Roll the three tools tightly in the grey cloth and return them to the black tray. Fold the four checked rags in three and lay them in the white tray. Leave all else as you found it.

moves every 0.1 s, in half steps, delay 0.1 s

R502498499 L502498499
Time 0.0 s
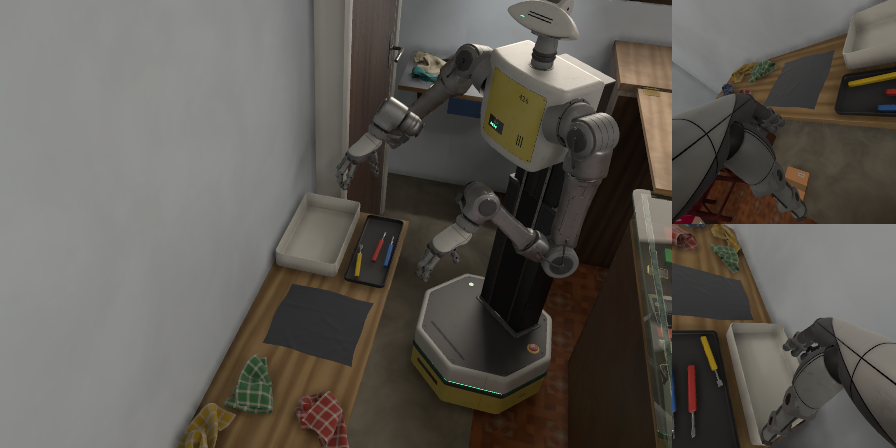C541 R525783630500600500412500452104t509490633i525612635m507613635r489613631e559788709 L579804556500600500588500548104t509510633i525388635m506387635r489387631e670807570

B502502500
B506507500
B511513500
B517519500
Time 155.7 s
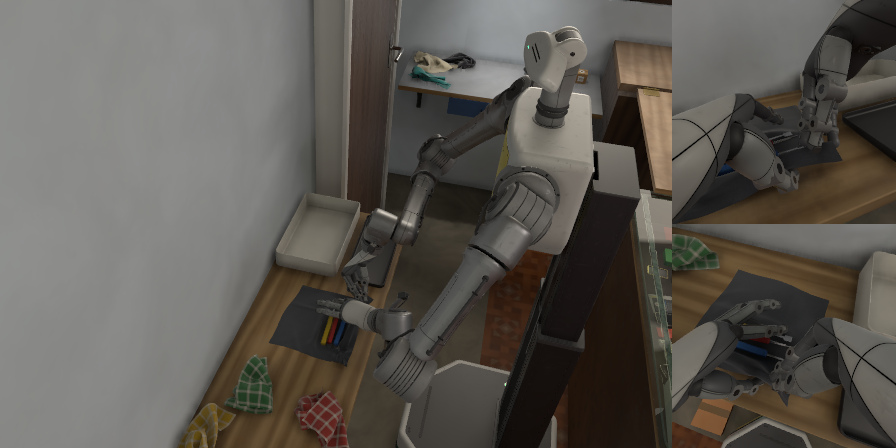C541 R525827545525582449413543526000t517544636i526552635m507554637r489552632e585764637 L519835538495584554593524472095t514475634i525383633m505345619r482350610e541753431

L497500490i500498499
L496500485i500498499
R502498499 L495500483i500498499
L493498483i500498499
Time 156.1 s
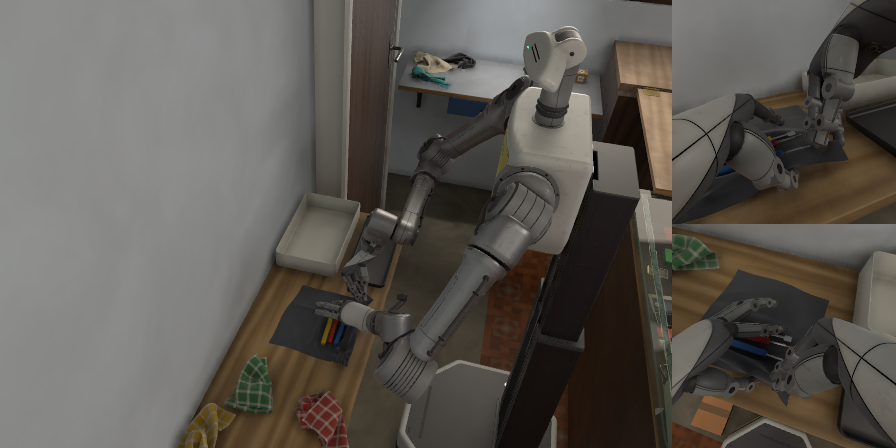C541 R525827545525582449413543526000t517544636i526552635m507554637r489552632e585764637 L518835536495584554593524472092t515474634i525386634m505345619r482350610e541752430

L493498481i500498499e509496487
L494498479i500498499e516498481
L494496477t500501500i500498499e514496482
L494496477i500498499e512494482
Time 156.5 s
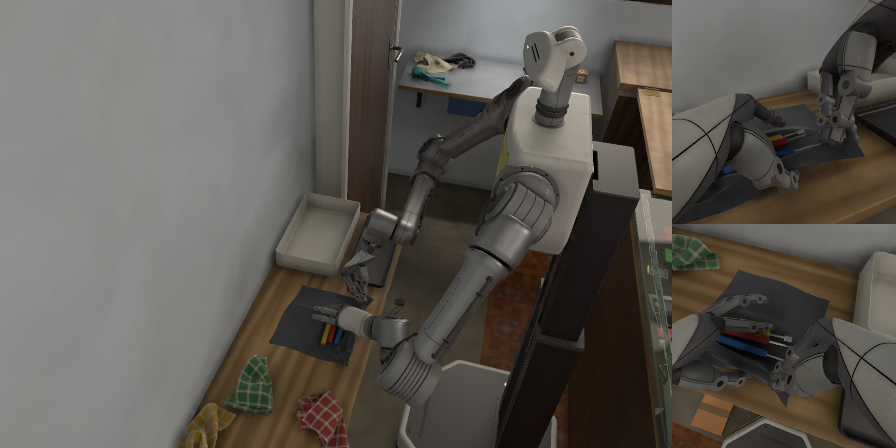C541 R525827545525582449413543526000t517544636i526552635m507554637r489552632e585764637 L516835531495584554593524472091t514475634i525389635m505345619r482350610e543751426

L493496475t500501500i500498499e518496481
L494494477i500498499e520496480
L496496478i500498499e516496483
L497496482i500498499e515500486
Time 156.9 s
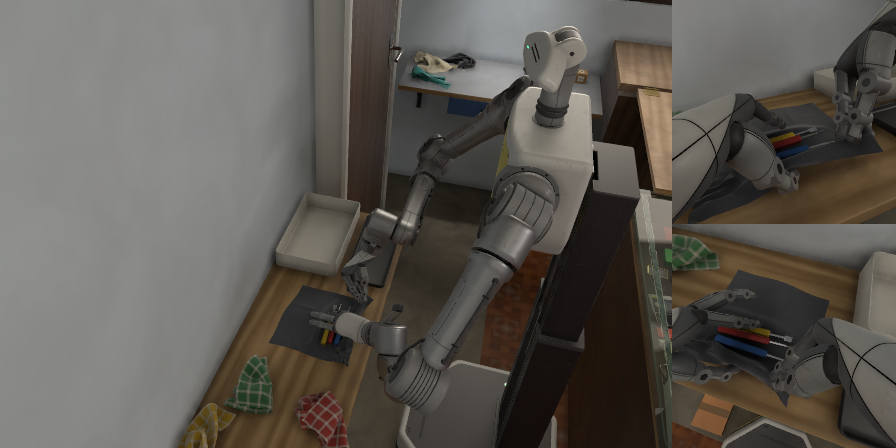C541 R525827545525582449413543526000t517544636i526552635m507554637r488552632e585764637 L514835526495584554593524472091t514476634i524392636m505345619r482350610e547749422

L499498490i500498499e514502490
L499496496i500498499
Li501498499
Li501498499
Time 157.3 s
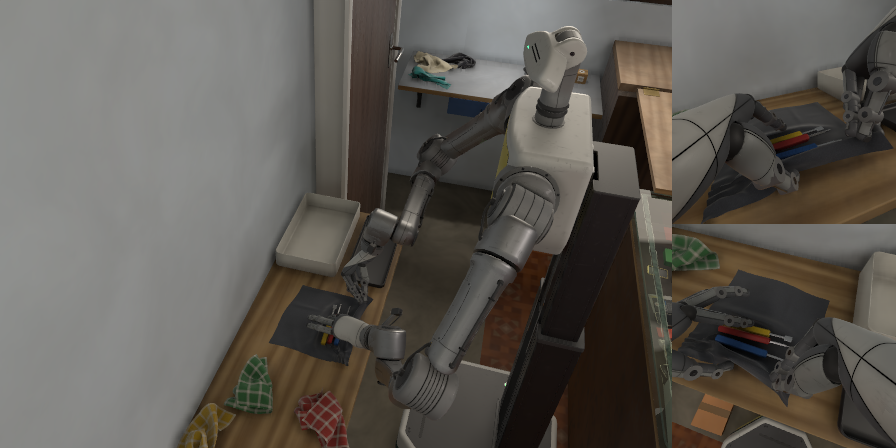C541 R525827545525582449413543526000t517544636i526552635m507554637r489552632e585764637 L513834523495584554593524472090t514476634i524396637m505345619r482350610e550749419

Li500498499
L502498501499500502500t497518500i500492498m502540516r506532519
L506494500495498503500t498515500i500495498m502548516r507543521
L509490502492498502500t499507500i501500498m501541510r505539515
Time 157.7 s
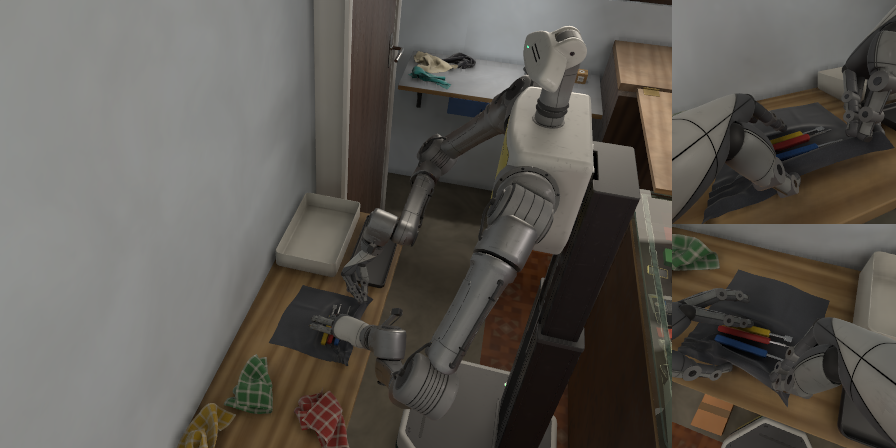C541 R525827545525582449413543526000t517544636i526552635m507554637r489552632e585764637 L513834523494584554593524472087t513485634i524394637m506369631r486368623e550749419

L508488500491498504500t500501500i501507499m500519502r501521504
L510488499489496505500t500499500i500509499m500510500r500512501
L512488499487496506500t500499500i500510500m500509500r500510500
L510490499487496506500t501496500i500510500m500510500r500510500
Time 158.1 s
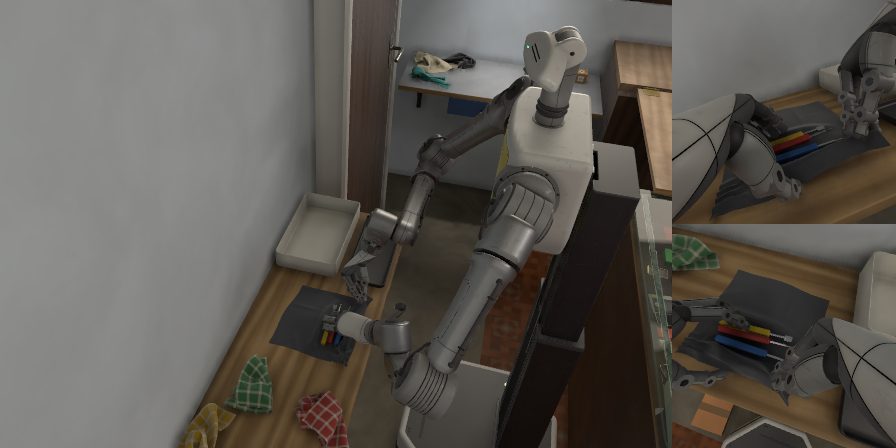C541 R525827545525582449413543526000t517544636i526552635m507554637r489552632e585764637 L515832522490588547593525473071t512488634i525402635m507400635r488401632e549748419

L508492498489496505500t501493500i500510500m500510500r500511500
L506492498489498505500t501492500i500510500m500511500r500511500
L506494500489498505500t501492500i500511500m500511500r500511500
L504496501489496505500t501491500i500511500m500511500r500510500
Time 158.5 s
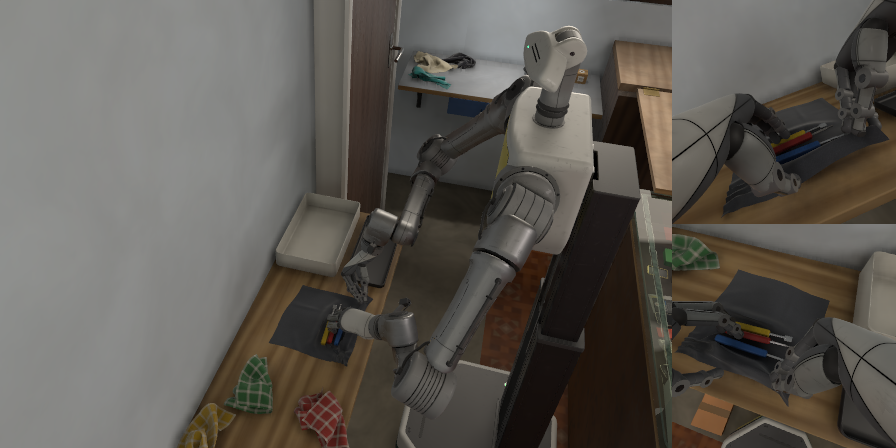C541 R525827545525582449413543526000t517544636i526552635m507554637r489552632e585764637 L516831521486591539593526472050t513481635i525416636m507414636r489415632e549748419

L502496501489496505500t502491500i500511500m500510500r500510500
L504494499489498505500t501497500i500505500m500506500r500506500
L504496499491498504500t501496500i500504500m500506500r500504500
L504496499491496504500t500497499i500503499m500502499r500502500e492504510
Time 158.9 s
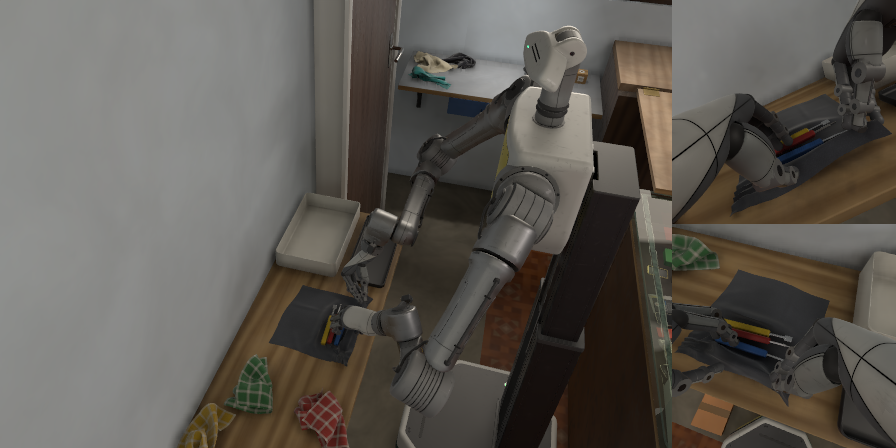C541 R525827545525582449413543526000t517544636i526552635m507554637r488552632e585764637 L516830520482593531592527472030t515473635i525427636m507426636r489426632e548750421

L504498499489496505500t500499500i500501500m500501500
L502498499489498505500m500501500
L502496499491498504500t500501500
L504496499493496504500t500499500
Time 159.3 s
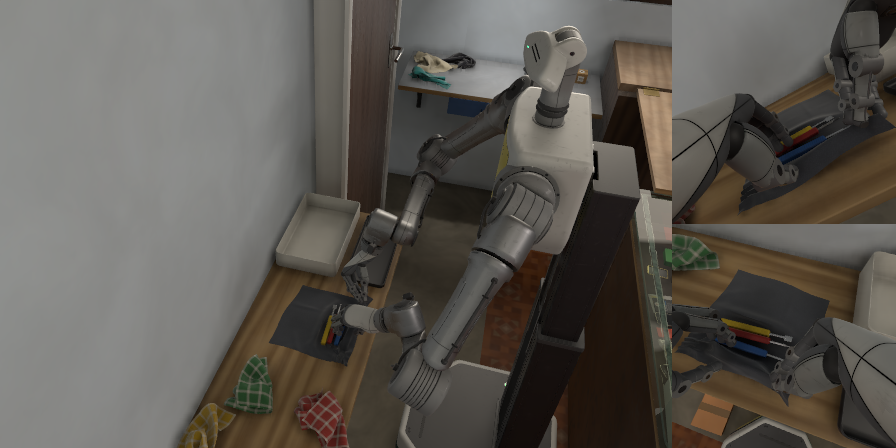C541 R525827545525582449413543526000t517544636i526552635m507554637r489552632e585764637 L516830520478595524592528472027t515471634i525428636m507427635r489427632e547751422

L504498499493496504500
L502498499493498504500
L502498499492498502500
L502498499494498502500
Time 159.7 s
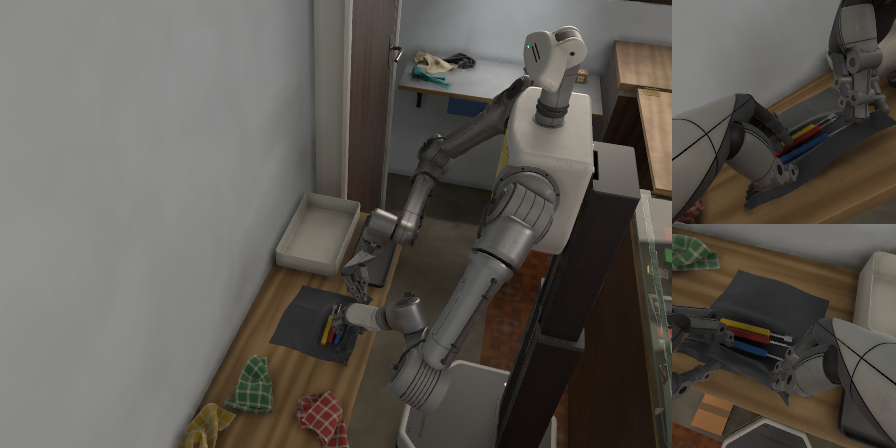C541 R525827545525582449413543526000t517544636i526552635m507554637r488552632e585764637 L516830519475595518592529473026t515470634i525428636m506428635r489428632e548752424

hold
L502498501499500502500
hold
L502500501
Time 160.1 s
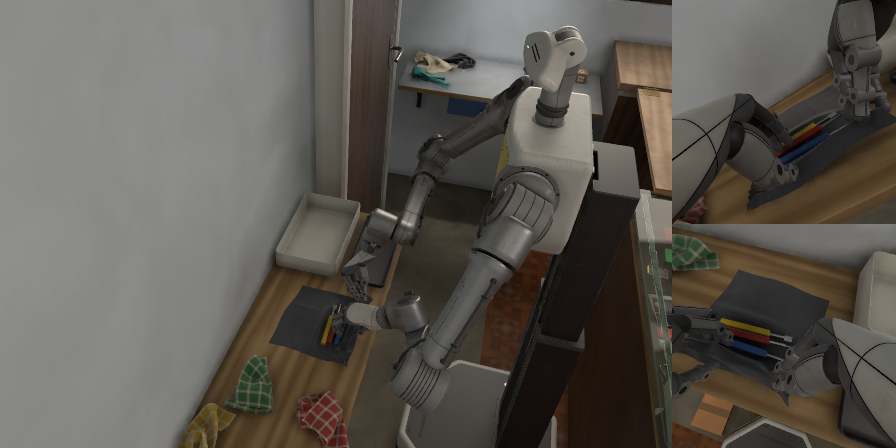C541 R525827545525582449413543526000t517544636i526552635m507554637r489552632e585764637 L516830519474595516592530473026t515470634i525428636m506428635r489428632e548753424

L502502501
L502502501
L502502501
hold
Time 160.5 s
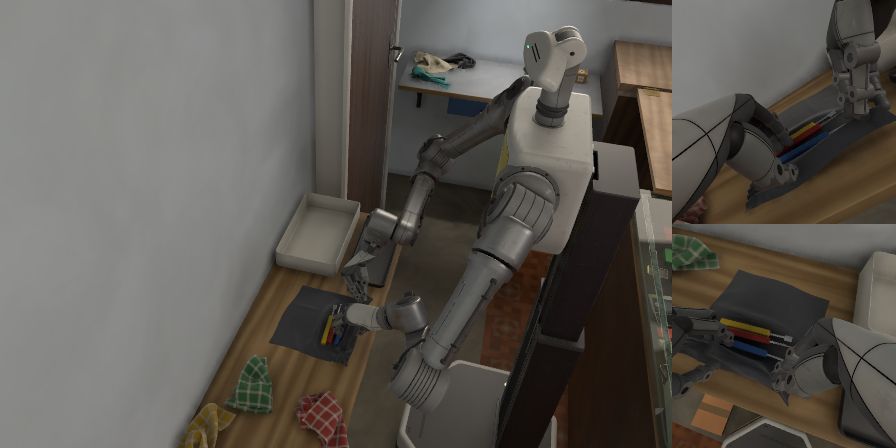C541 R525827545525582449413543526000t517544636i526552635m507554637r488552632e585764637 L516830519474595516592530473026t515470634i525428636m506428635r489428632e548753425

hold
L504500499496500493500t500501500
L508502498494500485500t500503500i500498500m500498500r500498500
L510502499493500481500e478486504
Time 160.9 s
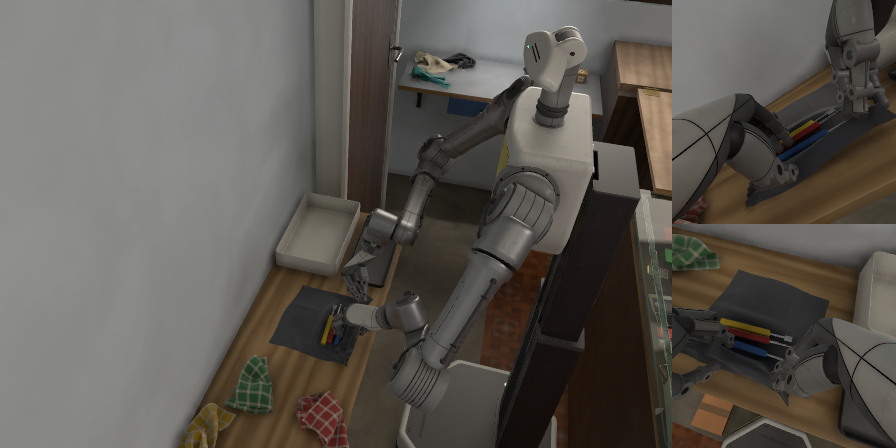C541 R525827545525582449413543526000t517544636i526552635m507554637r489552632e585764637 L516831519478596515593526472026t515471634i525428636m506428635r489427632e547753425

L510502499491500482500m500498500e475486507
L508504498491498482500e479488508
L506504498492498486500
L504506499493500489500
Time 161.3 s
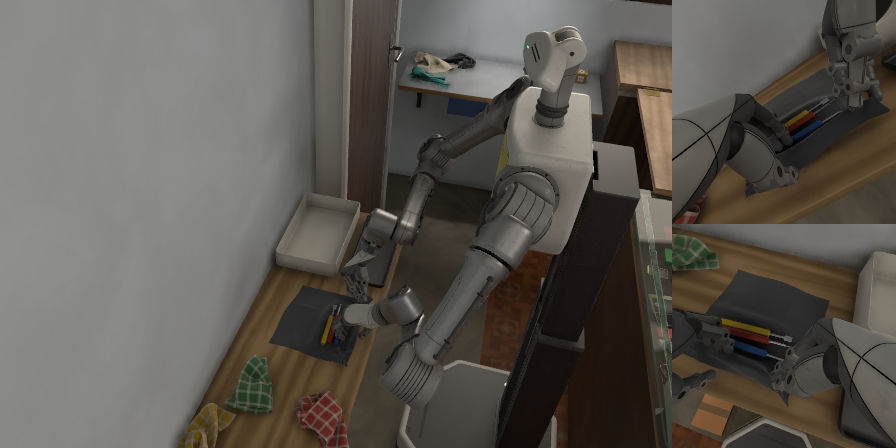C541 R525827545525582449413543526000t517544636i526552635m507554637r489552632e585764637 L518832518491599509595511472031t515473634i525426636m507426635r489426632e543750426

L502510501496500493500
L502510501497500495500
L501510502497500497500
L501510502497500497500
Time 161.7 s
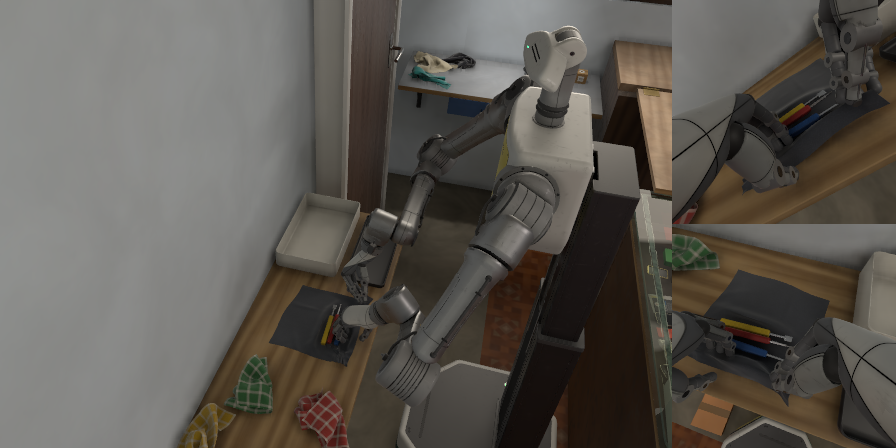C541 R525827545525582449413543526000t517544636i526552635m507554637r488552632e585764637 L519835518496600505596505472031t515473634i525426636m507426635r489426632e542750427

L502508501
hold
hold
hold
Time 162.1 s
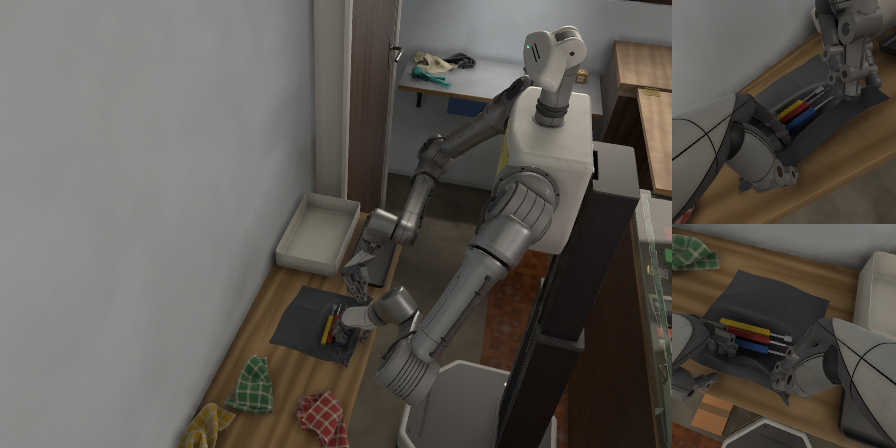C541 R525827545525582449413543526000t517544636i526552635m507554637r489552632e585764637 L519836518498600505596504472031t515473634i525426636m507426635r489426632e542751428

L499498502t501497500i500503500m500502500r500503500
L497498503t501494500i500506500m500505500r500506500
L497498503m500505500
L495498503t501495500i500505500m500505500r500505500
L495498503t500497499i500503499m500501500r500505500
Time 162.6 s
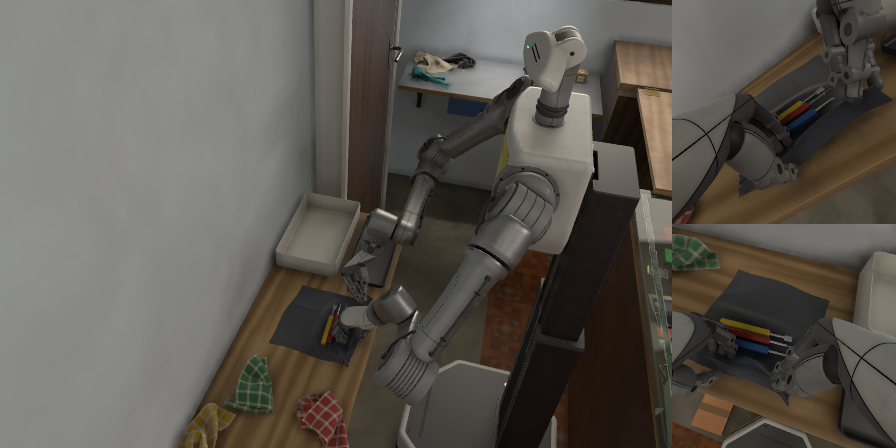C541 R525827545525582449413543526000t517544636i526552635m507554637r489552632e585764637 L518836518498600505596503472021t515468634i525431636m507430635r489431632e541751428

L496498501t501492497i499506498m500502499r500506500
Lt501487496i499508498m500504499
Lt501488497m500504499
Lt500493498
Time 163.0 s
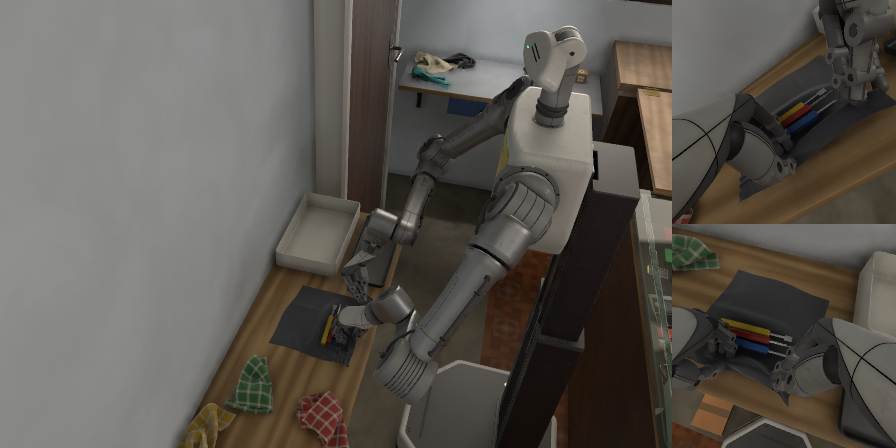C541 R525827545525582449413543526000t517544636i526552635m507554637r488552632e585764637 L517836518498600505596503472007t517459632i524438634m506434635r489437632e541750428

Lt499497500r500502500
Lt499501501i500501500
Lt499497500i500503499m500502500r500502500
Lt500495499i499505499r500502500
Lt500494498m500503500
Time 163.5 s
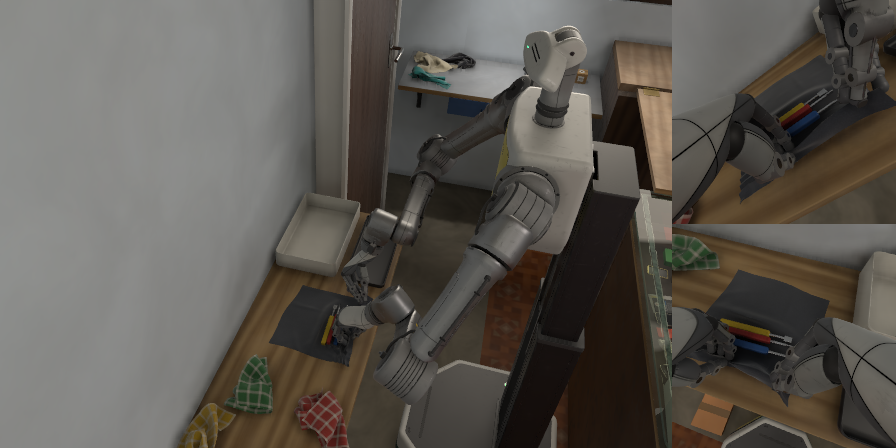C541 R525827545525582449413543526000t517544636i526552635m507554637r489552632e585764637 L517836518498600505596503472000t518455632i524440634m506437634r489440632e541750428

L501498502t500494498i499506499r500502500
Lt500493498i500506498m500502500r500502500
Lt500493498i500507498m500502500r500502500
Lt500492497r500502500
Lt500492497m500502499
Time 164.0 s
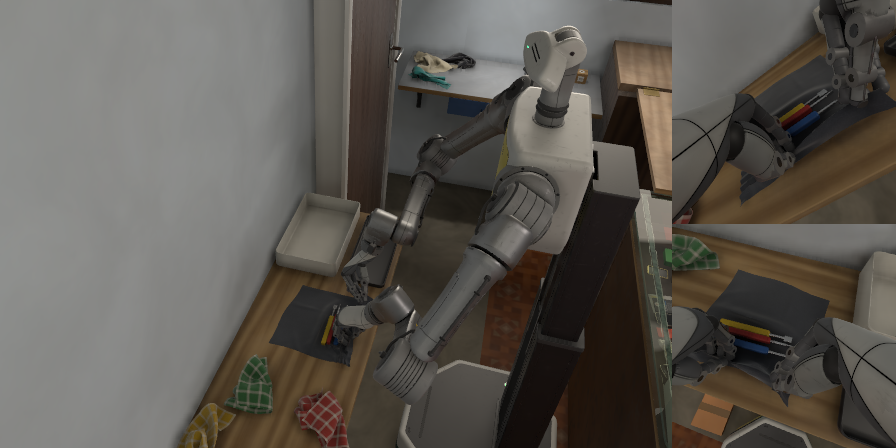C541 R525827545525582449413543526000t517544636i526552635m507554637r489552632e585764637 L517836518498600505596503472000t518454632i525441635m506441634r489443632e541750429

Lt500492497i498507497r500502500
R502498501501500502500 Lt500492497
R501498502501500504500 L500494500t500492497
R501498502503500505500 L500490500501500498500t500492497
R501500502504500507500 L498486501503500497500t500492497
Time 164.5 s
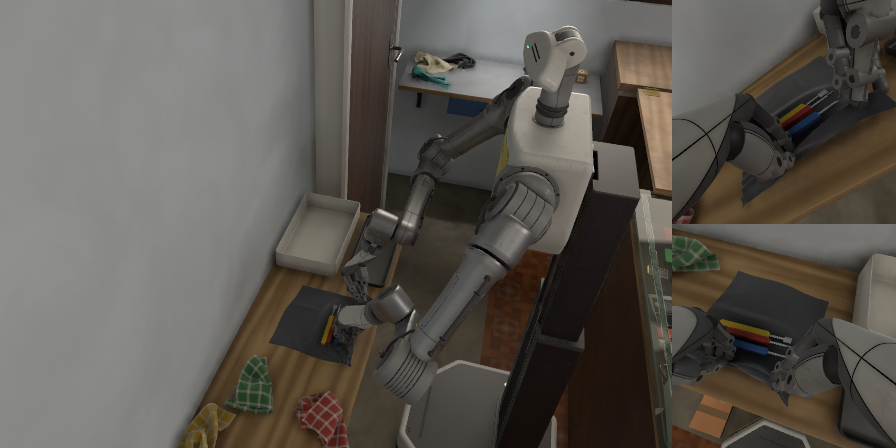C541 R524827545524583450413541526000t517544636i526552635m507554637r489552632e586764637 L516836518498600505596503472000t518454632i525441635m506441634r489445632e541750428

R500500500504498509500 L498484501503500497500t500492497e488486495
R498500501507498511500 L498482501503500497500t500492497e486484495
R499498502507498511500 L496482501503500497500t500492497
R499500502507500511500 L498484501503500497500t500492497
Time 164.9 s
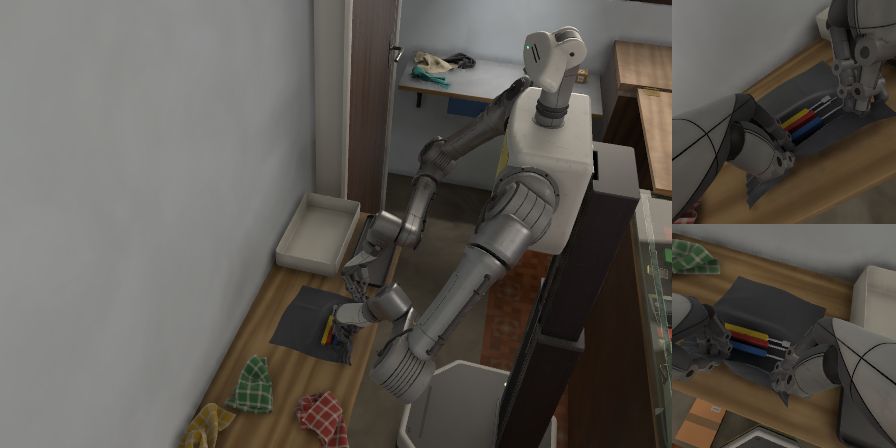C541 R524827545518587454410534527000t517544636i526552635m507554636r489552632e586766636 L516833518500600507596502472000t518454632i525441635m506441634r489445632e539747427

R499500502505500511500 L498484501503500497500t500492497
R499500502504500507500t501511496 L498488501503500497500t500492497
R501500502503500505500t501511496 L500492500t500492497
Rt501511497 Lt500492497
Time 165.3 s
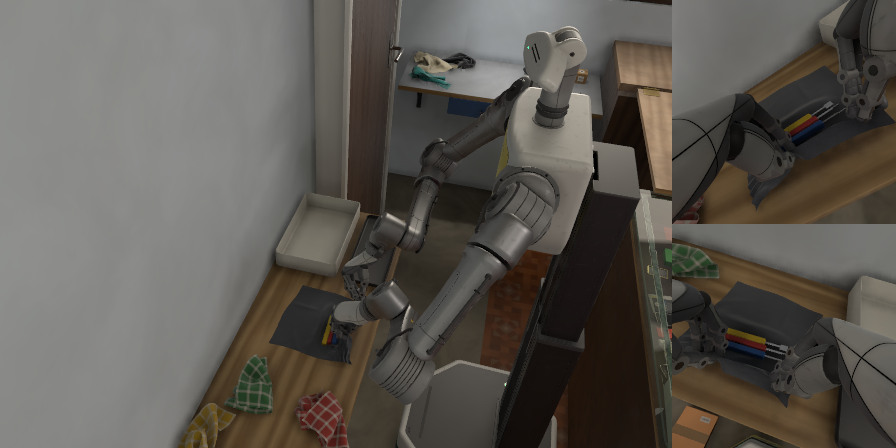C541 R523827546513589457408527528000t517544635i526552635m507554636r489552632e587767635 L515830518503599510596500472000t518454632i525440635m506441634r489445632e538745425

R502498501t501511497 L502496501t500492497
Lt500492497
Rt501511496 Lt500492497
Rt501511496 Lt500492497
R501498502 L501498502t500492497
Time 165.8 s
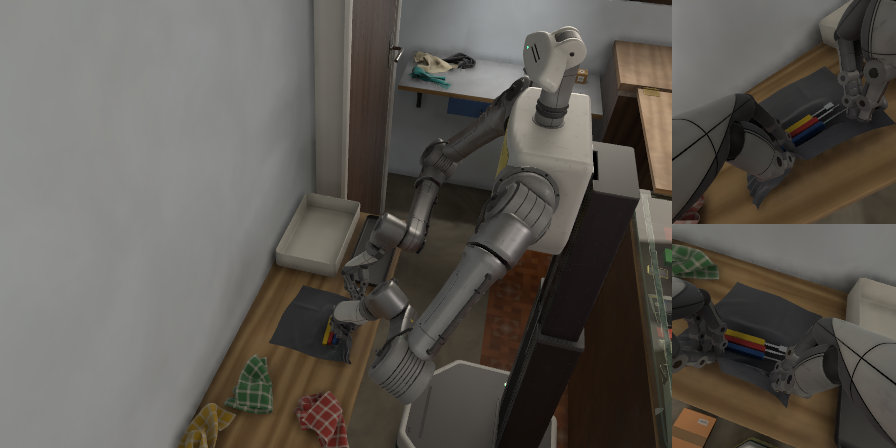C541 R523827546512590458408526528000t517544636i526552635m507554636r489552632e588767635 L515830518503599510596500472000t518454632i525440635m506441634r489445632e538745425

R497498503t501511497 L496496501501500496500t500492497
R491496504499500498500t501511497 L490494503502500493500t500492497
R487496506499500496500 L486492504502500491500t500492497
R483496507499500496500e480484503 L483492505501500489500t500492497
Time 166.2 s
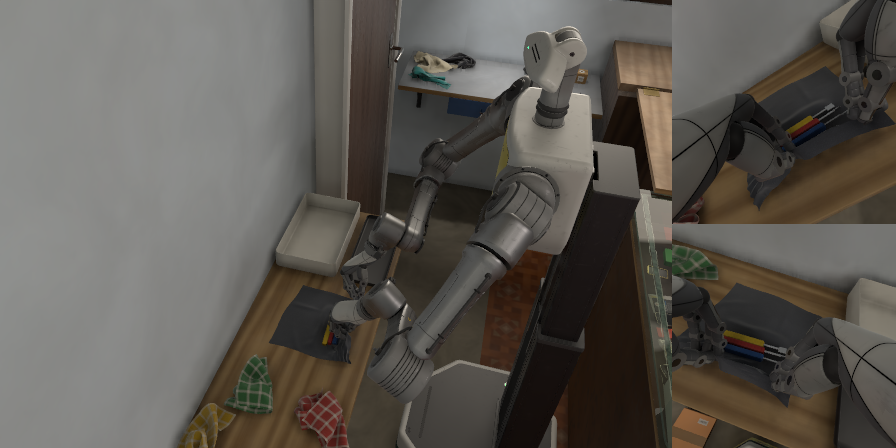C541 R521827546513590457408527528000t517544635i526552635m507554636r489552632e587766635 L514829519506599511596498472000t518454632i525441635m506441634r489445632e537743425

R481496507499500496500 L481492505503500489500t500492497
R482496509499500496500 L481492505503500489500t500492497
R483496507 L483494505501500489500t500492497
R484498508499500498500 L481494505499500490500t500492497
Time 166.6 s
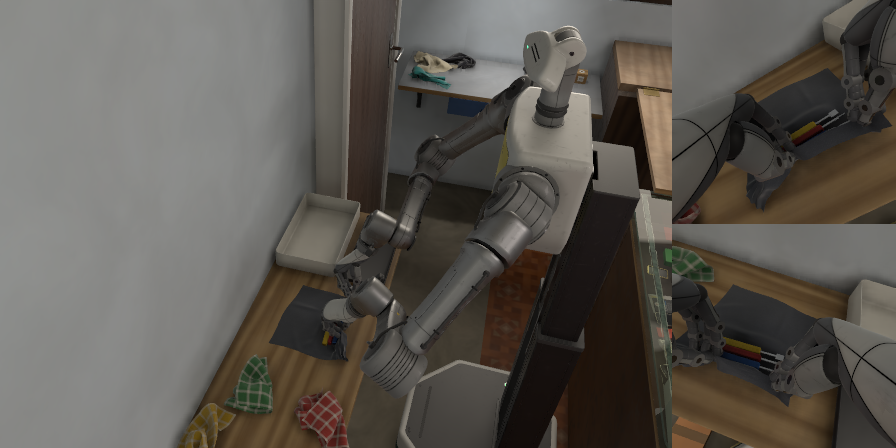C541 R517827547516589457409530528000t517544636i526552635m507554636r488552632e583764635 L510828520514598513595490472000t518454632i525441635m506441634r489445632e534739426

R484500508499500498500 L481498507499500490500t500492497
R483502507499500498500 L481500507500500492500t500492497e477484514
R483502507499500498500 L483502507501498489500t500492497e477484514
R483504507499500498500t501511496 L483502505499498490500t500492497e477486516
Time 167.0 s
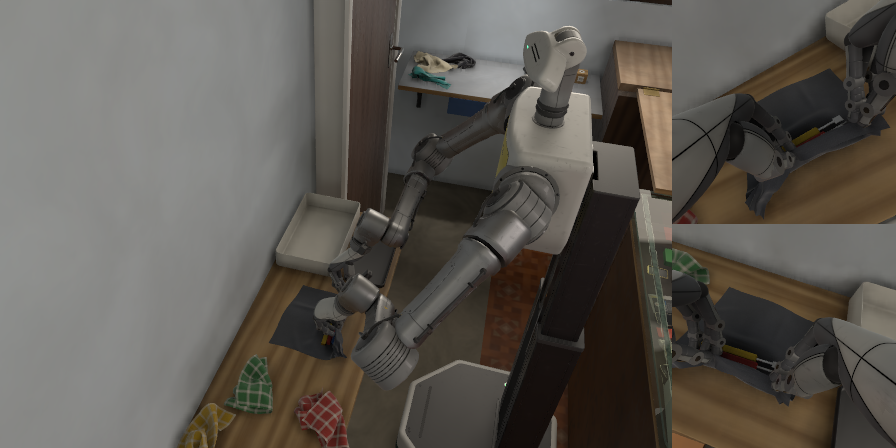C541 R513827549517588456409532528000t517544636i526552635m507554636r489552632e581762635 L506828521522597513594483471000t518454632i525441635m506441634r489445632e529736428

R485506506498500499500t501511496 L483504507500500492500t500492497e480488518
R485506506499500498500t501511497 L483504507500500492500t500492497
R485506506499500498500t501511497 L483504507498500492500t500492497
R485506506 L485506504498500492500t500492497
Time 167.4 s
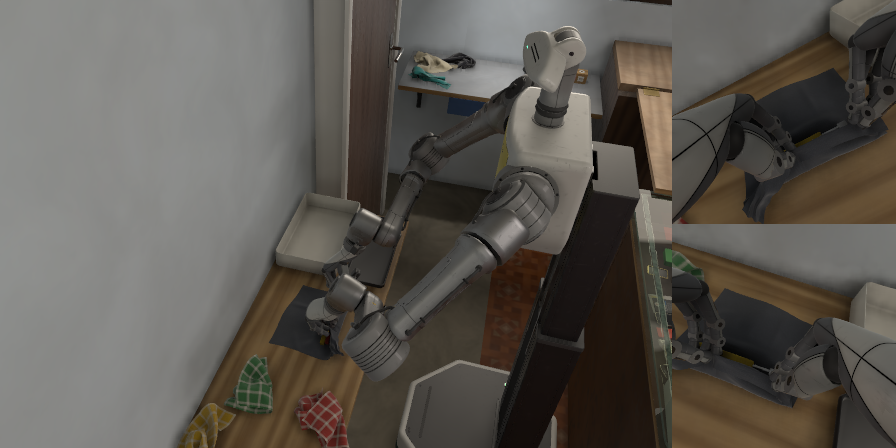C541 R509829550519588456410534527000t517544635i526552635m507554636r488552632e578761634 L502830522529595513593475472000t518454632i525441635m506441634r489445632e525733431

R487506507499500498500t501511496 L487504506498500494500t500492497
R489508507499500498500t501511496 L487504506498500494500t500492497
R489508505499500498500t501511497 L487506506498500494500t500492497
R487508506499500498500t501511497 L489508505499500496500t500492497
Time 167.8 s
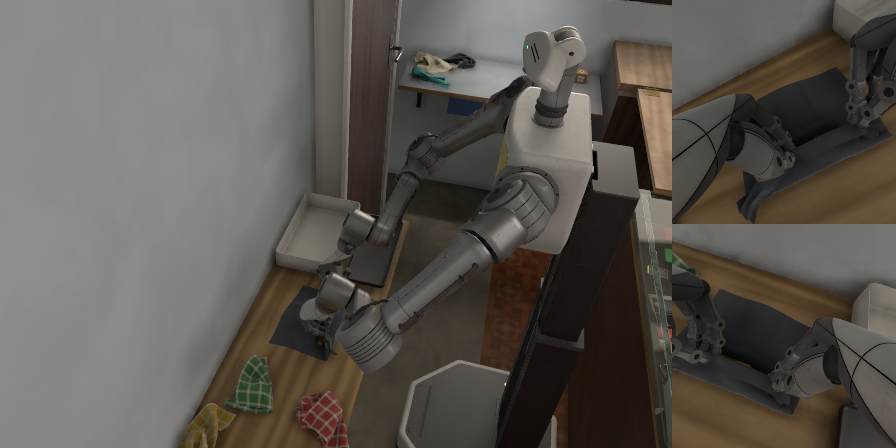C541 R506831551521587455410535527000t517544635i526552635m507554636r489552632e576760633 L498831523534593512591470472000t518454632i525441635m506441634r489445632e522732435

R489506505t501511497 L488508503497500497500t500492497
R491506504499500498500t501511496 L491506504499500496500t500492497
R495504503t501511496 L493504504499500498500t500492497
R497502503e489494499 Lt500492497
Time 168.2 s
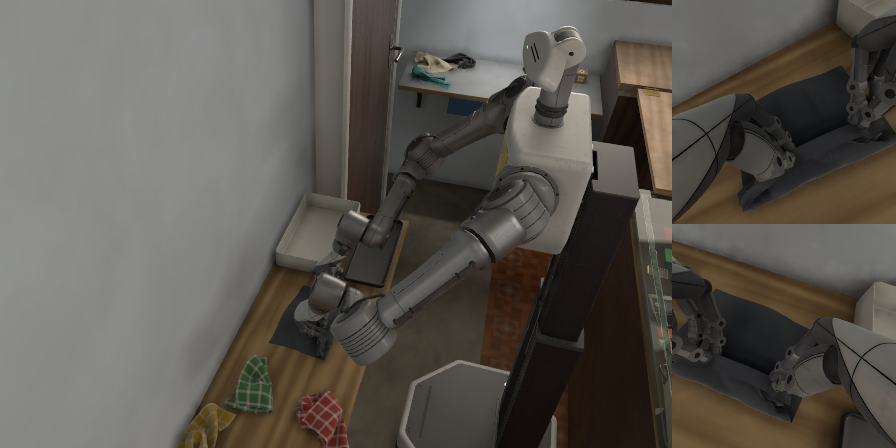C541 R503833552522586455411537527000t517544636i526552635m507554637r489552632e575760632 L495833524538592511590466473000t518454632i525441635m506441634r489445632e520731438

Rt501511497e492494500 L500500500t500495498i499506498
Rt501511497 Lt499499500i500504499m500499501
Rt501511497 Lt499500500
Li499503499
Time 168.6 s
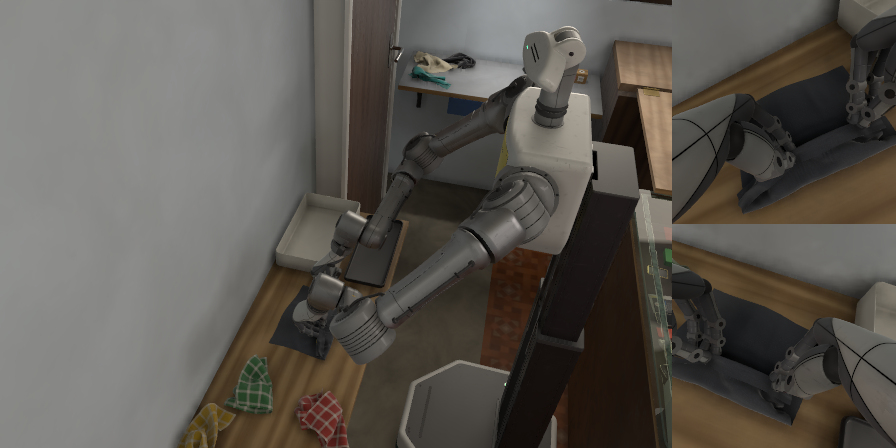C541 R502833552523586455411537527000t517544635i526552635m507554636r489552632e573759632 L495834524538592511590466473000t518454632i525441635m506441634r489447631e519731438

Lt500499500i499503499
Rt501511496 Lt500498500
Rt501511496 L502500501
R501500502t501511497 L501502502498500499500t500498499
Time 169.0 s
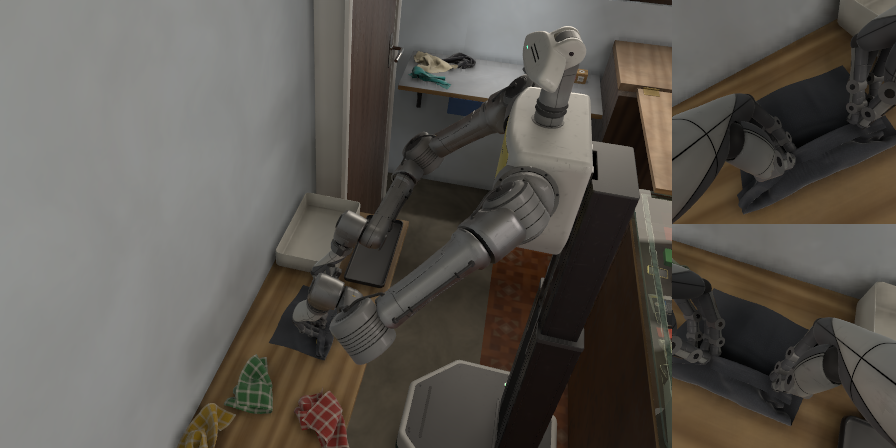C541 R502833552523586455411537527000t517544635i526552635m507554636r488552632e574759632 L495834524538592511590466473000t518455633i525441635m506441634r489447631e519731438

R499502502502500501500t501511497 L499504502496500499500t500498499i499504499m500501500
R496502501505498503500 L497504503496500501500t500497499r500498501
R496502501505498503500t501511496 L497504505499502502500t500496499
R499502502t501511496 L497504503499502502500t500495498i499505498
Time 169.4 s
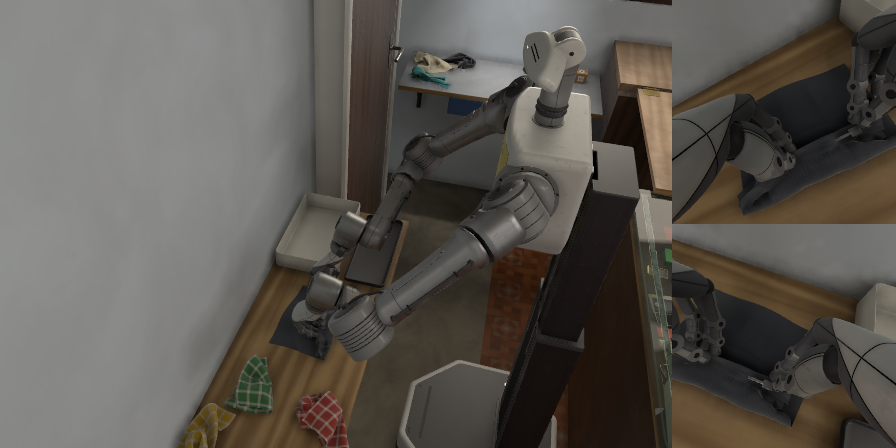C541 R501834552522587457411536527000t517544636i526552635m507554637r489552632e573759631 L494834524538592508590465474000t518456633i524442635m506441634r489449630e519731440

R501502502502500501500t501511497 Lt500493498i499506498m500501500
R501500502t501511497 L502504499t500492498
Rt501511497 L502504499500500500500t500492497m500501499
Rt501511496 L504502499t500493498i499507498r500496502
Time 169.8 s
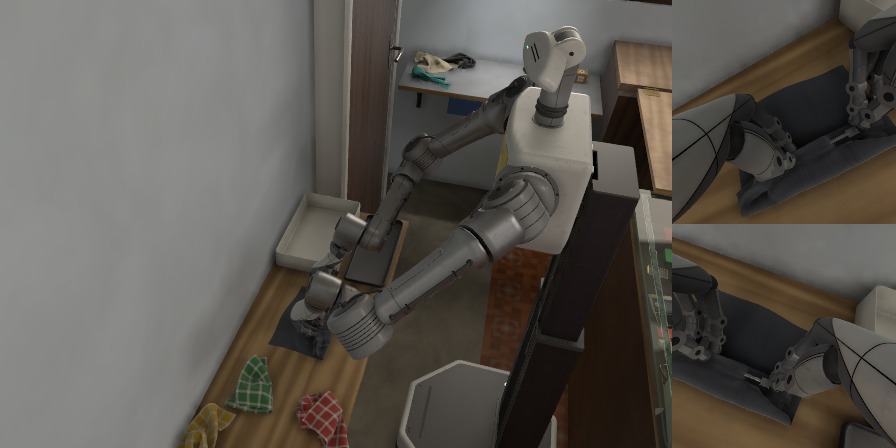C541 R501835552521588458410535527000t517544636i525551635m507554637r489552632e573759630 L493835525537593507590466473000t518455633i525441636m506442635r489450629e518732441

Rt501511496 Lt500494498i499506498m500501500
Rt501510497i498496499m499496498 Lt500495498
Rt500505498i499501500m500501499r500505500 Lt499500500i500501499m500498501r500493502
Rt499496499i500509501m500509499r500509500 L502502499t499506501i500495500m500493501r500488502
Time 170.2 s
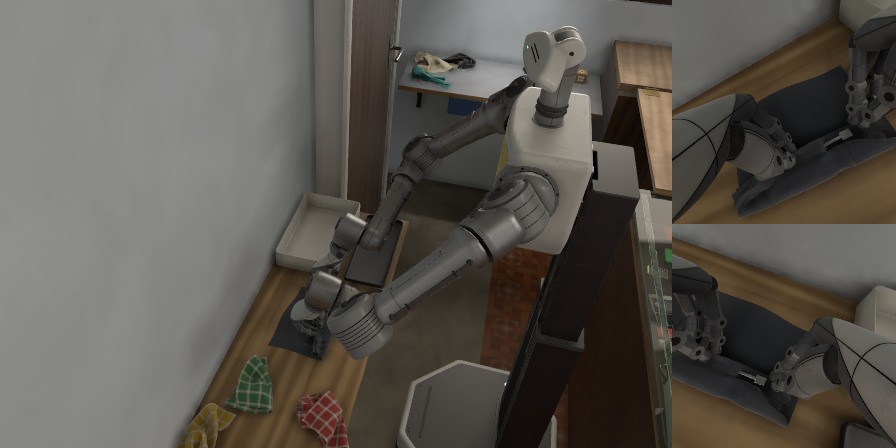C541 R501835552521588458410535527000t517544635i525552635m507554636r489552632e573759630 L493835525537593507590466473000t518455633i525441636m507442634r489450629e518732441

Rt499491499i500512501m500513500r500512500 Lt498510501i500492500m500492501
Rt499491499i501513501m500511500r500509499 Lt498510501m500494500r500484503
Rt499494500i500510499m500505500r500507500 Lt499508500r500485503
Ri500505499 Lt499504500r500494501
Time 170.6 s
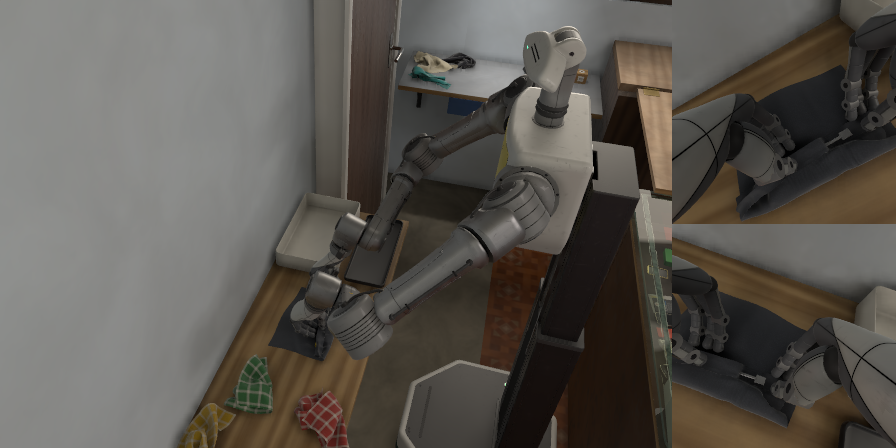C541 R501835552521588458410535527011t516536634i525562636m507566636r488564631e573759630 L493835525537592507590466473013t516464634i525435636m507434635r489438631e518732441

hold
R502498501 Lr500501500
R501498502r500502500 Lr500501500
L501498502
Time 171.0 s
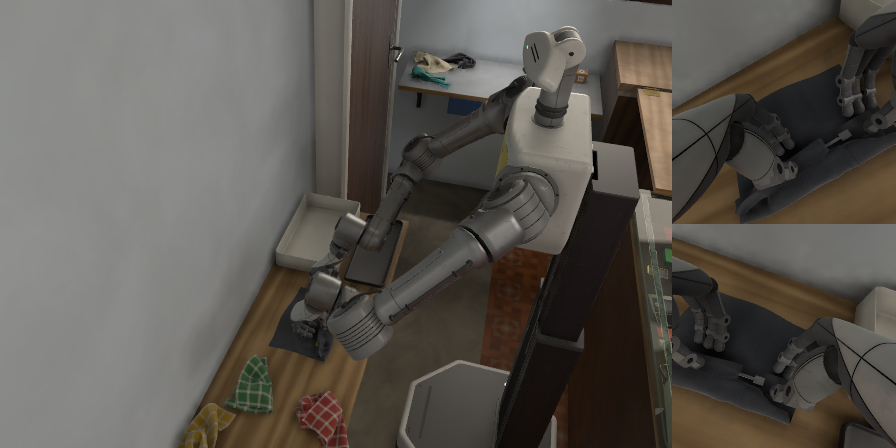C541 R501834552521588458410535527016t516534635i525567635m507567636r489566631e573759630 L493835525537592507590466473017t516467634i525433636m507434635r489432632e518732441

hold
Lt500499500
R500496500r500501501
L502496501
R502498501 Lt500499500
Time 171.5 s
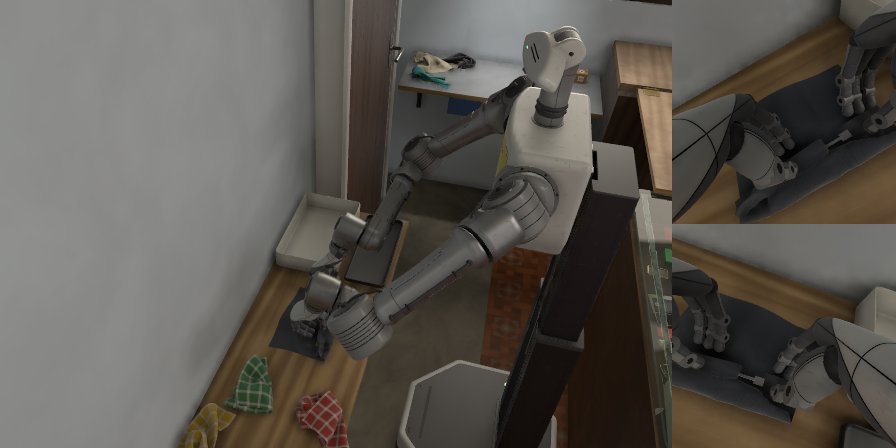C541 R500834552521588458410535527016t516534635i525567635m507567636r489568631e572759630 L493835525537592507590466473017t516467634i525433636m507434635r489432632e518732441

L500498500
hold
Rr500499500 L502498501
R501498502501500502500t500498500i500502500m500502500r500502500 Lt500503500i500497500m500497500r500498500
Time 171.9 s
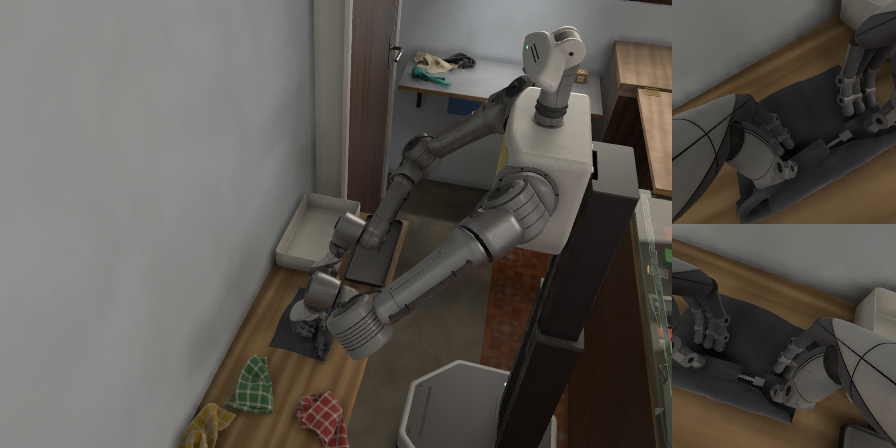C541 R500834552521588458410535527016t516534635i525567635m507567636r489568632e572759630 L493835525537592507590466473016t516466634i525433636m507434635r489432632e518732441

R499498502503500503500t499495500i500506500m500506500r500506500 L499496502499500502500t499506500i500494500m500493500r500494500
R495496503505498505500t499492500i500509500m500509500r500509500 L495496503500500506500t499509500i500491500m500491500r500491500
R492494502506498507500t498490500i500510500m500510500r500511500 L493496504500500508500t498510500i500490500m500490500r500489500
R490494503508498506500t498490499i500510500m500510499r500513500 L490494503501502510500t498510500i500489500m500489500r500489500
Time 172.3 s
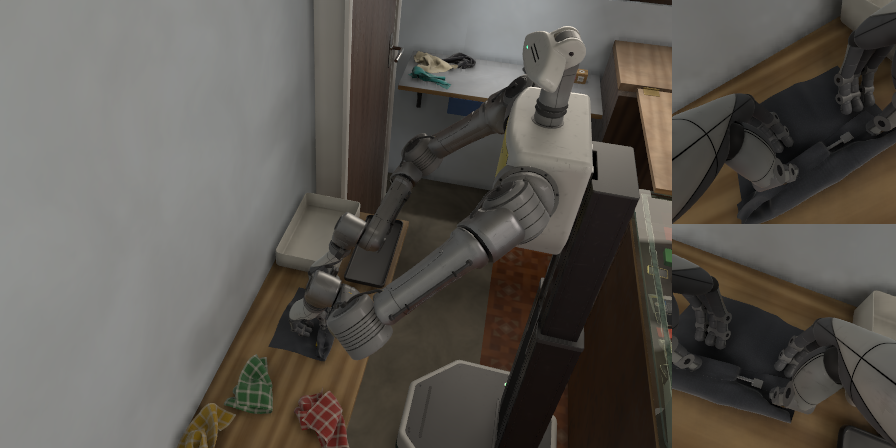C541 R499834553520590461409532527027t515529635i525572635m507572636r489572631e572759630 L492835525535593507591468473028t515471634i525427636m507427635r489427632e518732441

R489494505508498508500t498489499i500510500m500511499r500515499 L488492503501502510500t498510500i500489500m500489500r500490500
R487492506510498508500i500508500m500508500r500510500 L488494503501500510500m500493500
R489492505510498508500r500503500 L489494505501500512500
R489492505511498510500r500498500 L488492503501500512500
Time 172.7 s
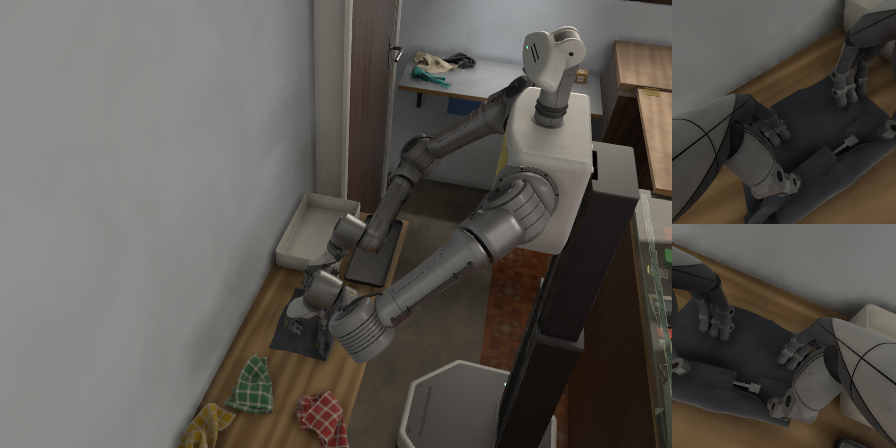C541 R496833554516593467407525528052t513517634i525585635m507586635r489589631e571758628 L488834525528596507593475472053t513483634i525414636m507414635r489414632e519734441

R489492507513498509500r500498500 L485488500499500513500
R490488509514498507500 L484486494497502513500e496494501
R490486509515498509500 L482486488495502514500
R490486509515498509500 L479484485495500514500
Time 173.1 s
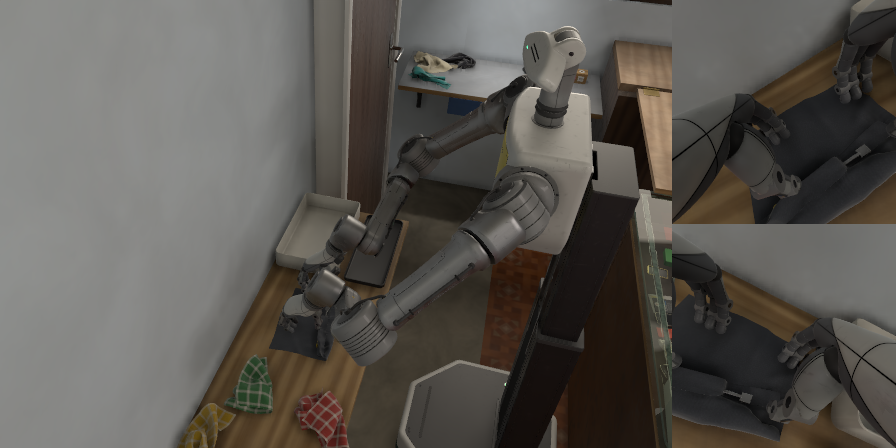C541 R493831556510597476406517529055t513515634i525587635m507587635r489588631e569757627 L484832525519598507594483472055t513485634i525413636m507413635r489413632e520734440

R492486508514498507500 L478484481495500512500
R492486508514498507500 L478484479495502512500
R492490508514500507500e485488491 L481488482497502511500
R496494507512500505500 L483492484498500509500
